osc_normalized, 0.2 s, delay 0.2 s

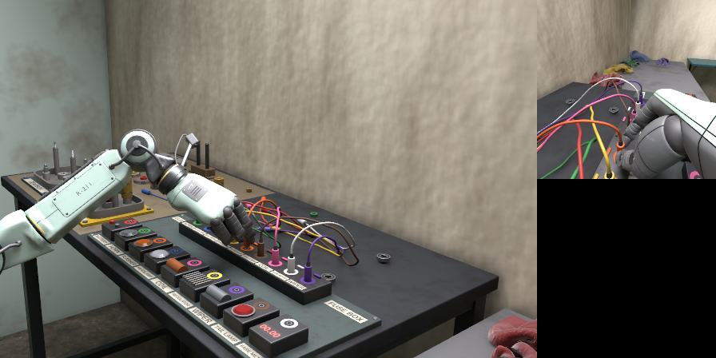R 389 -397 65, 46 -35 -82, -49 -87 10, 0, tips 18 43 148, 22 68 150, 8 54 76, -13 52 68. Base. Camera -566 -829 476, 89 36 -27, 38 -93 2

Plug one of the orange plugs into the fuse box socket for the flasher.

[0.000, 0.000, 0.000, 0.000, 0.000, 0.000, 1.00, 0.000, 0.000, 0.000, 0.000, 0.000, 0.000, 0.000, 0.000, 0.000, 0.000, 0.000, 0.000, 0.000, 0.000, 0.000]
